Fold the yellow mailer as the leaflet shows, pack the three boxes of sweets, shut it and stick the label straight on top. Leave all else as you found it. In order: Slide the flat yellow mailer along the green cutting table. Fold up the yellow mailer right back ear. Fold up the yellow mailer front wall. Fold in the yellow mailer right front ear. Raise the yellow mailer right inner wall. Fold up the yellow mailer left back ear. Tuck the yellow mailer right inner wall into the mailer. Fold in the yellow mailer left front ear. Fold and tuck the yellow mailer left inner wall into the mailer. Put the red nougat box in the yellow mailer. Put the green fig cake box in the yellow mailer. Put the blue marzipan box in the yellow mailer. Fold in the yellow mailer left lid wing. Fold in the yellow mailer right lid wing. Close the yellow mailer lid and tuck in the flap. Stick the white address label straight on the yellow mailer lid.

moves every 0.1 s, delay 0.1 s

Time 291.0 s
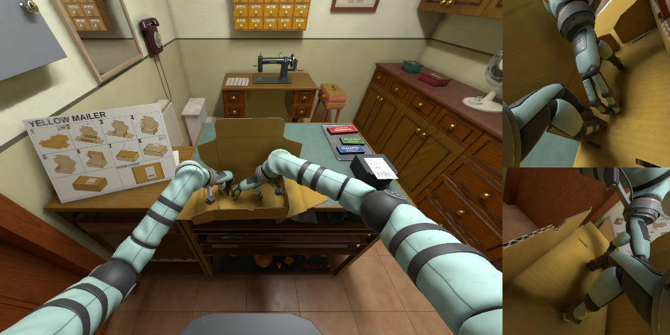C545 R498643347497600500400497501081t513492602i518589604m504590605e572588298 L481638355509598515430517431000t513478604i517469601m504466601e426617272 E500540

Rt499503501m500487503
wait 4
Rt500503500
Rm501488502
hold
hold
hold
R502503499
R502495498t499506501i500498501m500484501
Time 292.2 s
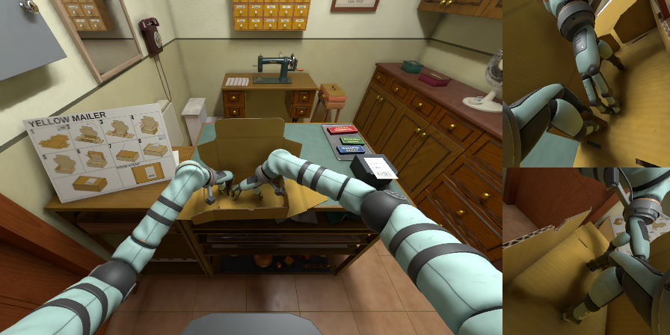C545 R498643346497600500400497501081t513492602i518589604m503590605e572588298 L481638355509598515430517431000t513478604i517469601m504466601e426617272 E500540

R503480498500500497500t499501501i500499500m501487501 L498502500
R504464496502500499500t500500502i500498501m500493500e515478506
R510455495504500501500t500497501m500507499 Lt508468485i498513492m502513489
R519454494505500502500t500500501i500498500 Lt501470486i497515490m501509492
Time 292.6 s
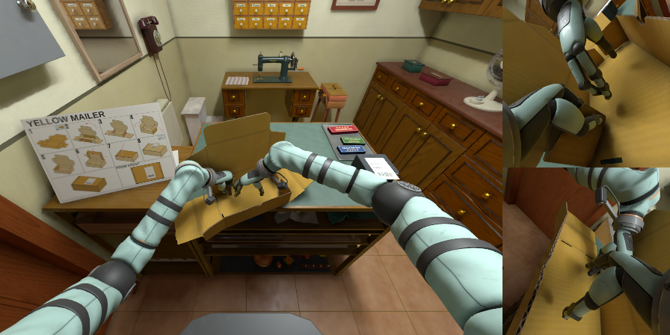C545 R500632345499600502400499501075t512494604i518586605m504576607e577583298 L481639354509599514430516430000t527471601i517467602m505476594e426617270 E500540

R530463496506500503500t500499500i500499500m500508499 Lt494478491i497517489m501504497
R541473498507500505500t500502500i500499500m500502499 Lt492479491m501503497
R549482500507499505500t500503501i500499501m500499500
R553487501507499505500t500509502i500495501m500496500 Lt490477490m500502498
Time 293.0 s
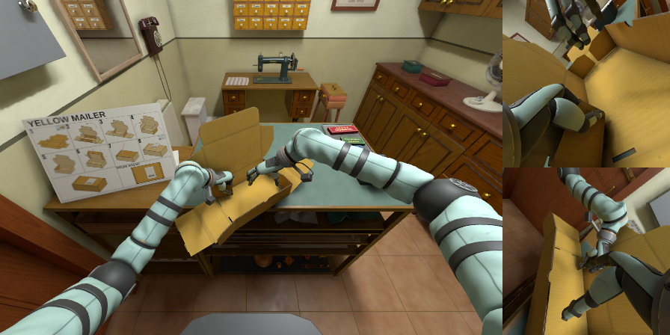C545 R514618344493599513400493501078t513494605i518585605m504584605e593576295 L481639354509599514430516430000t529469601i517468602m506478593e426617271 E500540

R554488501508500506500t500502500i500498500m499500500
R554489501508500506500t500509501i500494501m500498500 Lt489477489m500501499
R554490501508500505500t500497499i500501499
R554492502508500505500t500500499i500498499m500496500 Lt488476489m501500500
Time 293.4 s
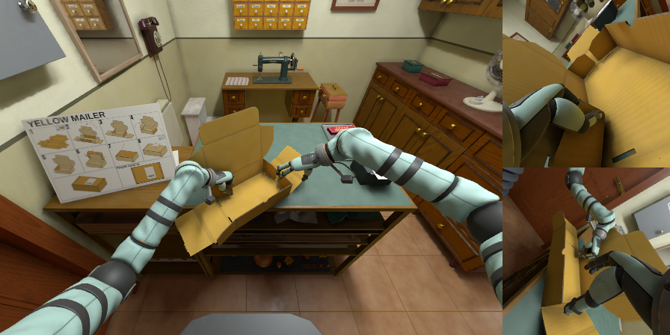C545 R537613346484596525401484499067t513501606i518580606m503582605e610576282 L480639354509599513431516430000t528469601i517468602m505478593e425617271 E500540

R553499504507499505500t500499499 Lt487476489
R552507506507499506500i500497500m500495500
R551512508508499506500t500503500i500497500m500497500 Lt485476488i497515489m500501500
R549516508508498506500t500507501i500494501
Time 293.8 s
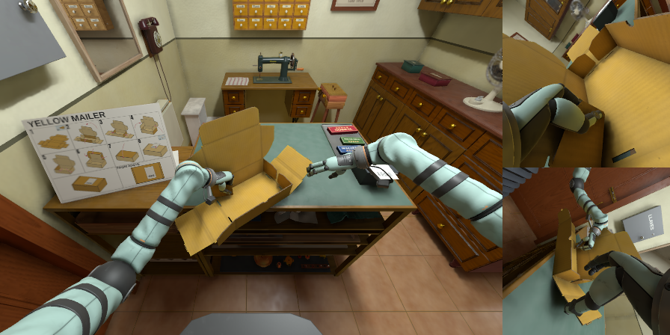C545 R561614348476590536403476496065t513500605i518578605m504577605e620579270 L480639354509599513431516430000t527469601i517467602m506477594e425617271 E500540

R540523507506498507500t501519500i500487500m500494499 Lt484476488i498514491
R528529505505497507500t500502500i500499500m500499500e491519501 Lt483476488m500500501
R508532503503497506500t500505500i500496500m500496500e486521505
R491530501501497505500t499492499i500505499m500502500e480526506 Lt482476488i497516490
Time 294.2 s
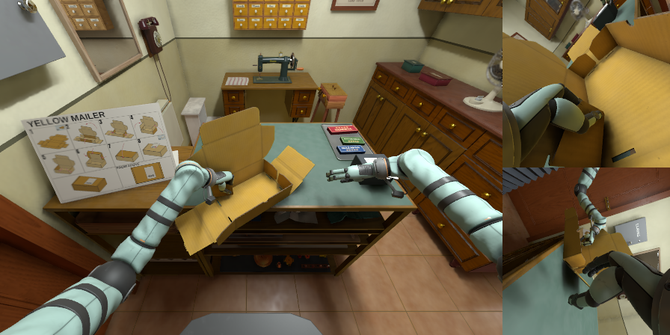C545 R576624352464583542407465489049t513511605i517571606m504573605e619587266 L480639354509599513431516430000t526468601i517466602m506476595e425617271 E500540

R484520500501498503500
R484510499500499502500i500504500m500502500 Lt481476488i497517489
R490503499
Lt481475487m500499500
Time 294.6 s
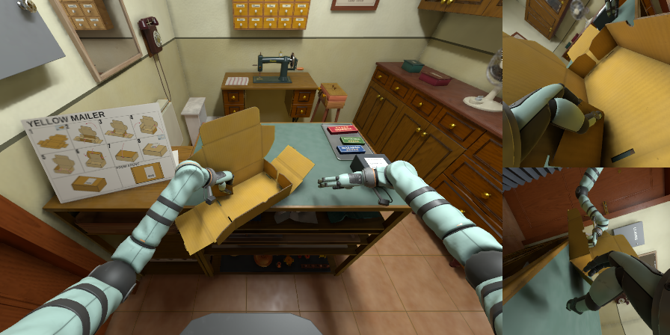C545 R571632352458581541409460486057t512505605i518574605m504575605e613595268 L480639354509599513431516430000t526469602i517466602m506476596e425617271 E500540

hold
hold
Lm500499501
hold
R499498498
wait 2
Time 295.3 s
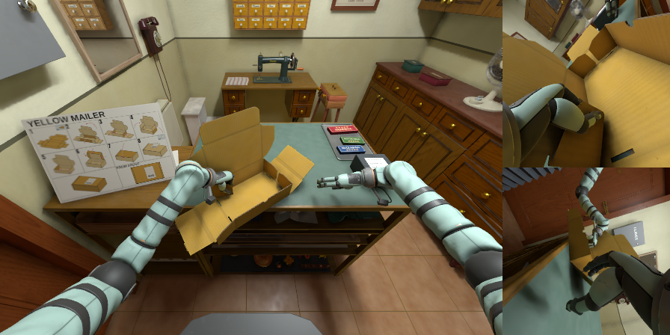C545 R571632352459581541409461486058t512504605i518575606m504575605e613595268 L480639354509599513431516430000t526469602i517466602m506474597e425617271 E500540

hold
R497498504500498500500 Lm500499501
R495497510501496500500
R492497517500494500500 Lt481476487m499498502
R491497522500492499500e467493539
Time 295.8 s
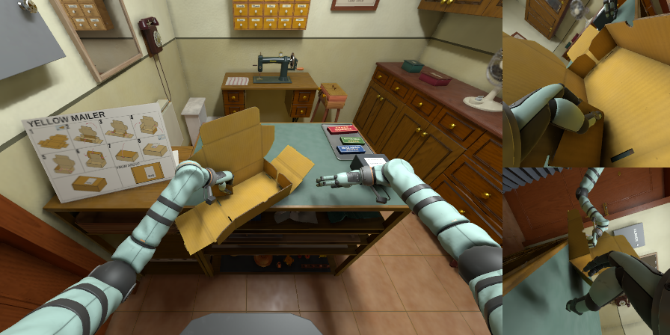C545 R570632354457581541410460483058t512504605i518575606m504575605e610595271 L480639354509599513431516430000t526469602i517466602m506474598e425617271 E500540

R491497523500491499500e459487542
R493498522500492499500e453474547
R492497515500494499500e452465544
R492497504500496499500e469474526
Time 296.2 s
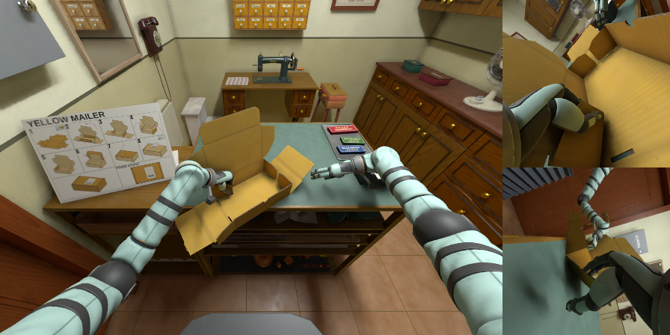C545 R567632364452581535413460472058t512504605i518575606m504575605e593588289 L480639354509599513431516430000t526469602i517466602m505472599e425617271 E500540

Re488489510
hold
R500497498
hold
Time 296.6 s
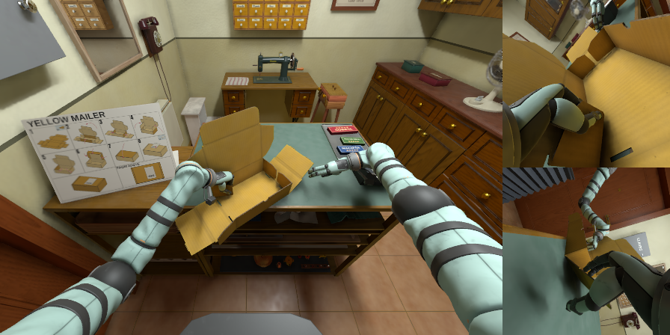C545 R565632365451581533414461469058t512504605i518575606m504575605e586582296 L481639354509599513431516430000t526469602i517466602m505472599e426617271 E500540

hold
hold
R503498494500502500500t500499500
R510496489500504500500e531528473
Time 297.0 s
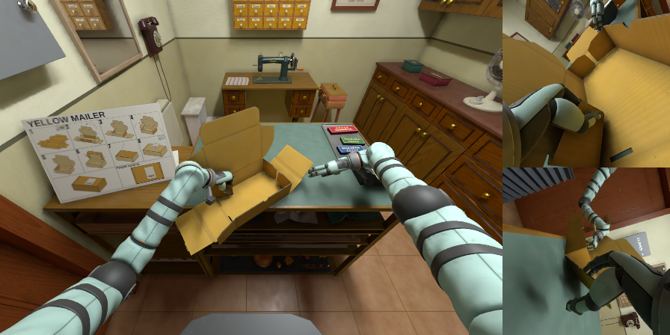C545 R565632366452581533413461469058t512504605i518575606m504575605e586582296 L481639354509599513431516430000t526469602i517466602m505472599e426617270 E500540

R518494482500506500500
R524494479501508499500
R524493477501508499500
R524493477500508500500
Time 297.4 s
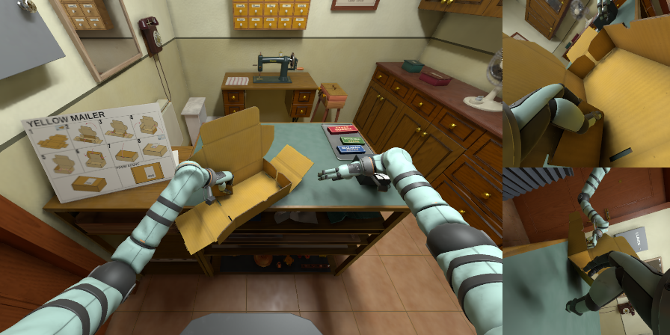C545 R574630358457582538410463478059t512503605i518575606m504575605e602593281 L480639354509599513431516430000t526469602i517466602m505472599e425617270 E500540

R524494478500508500500
R523494479500508500500i500501500
R518494484500506500500t500501500i500500499
R512496489500504500500
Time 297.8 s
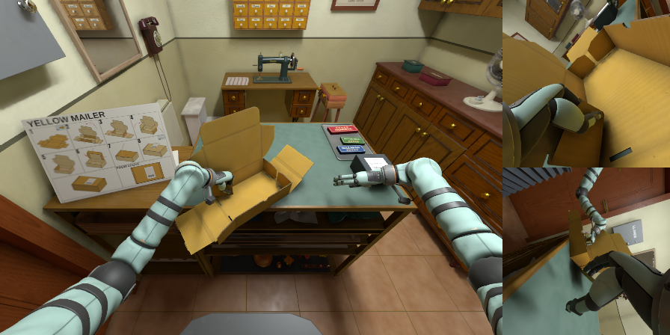C545 R585628350462582543408463490059t512503605i518575606m504575605e613596266 L480639354509599514431516430000t526469602i517466602m505472599e425617271 E500540

R505497494
hold
Ri500500501 Lt481477488
R499499499
hold
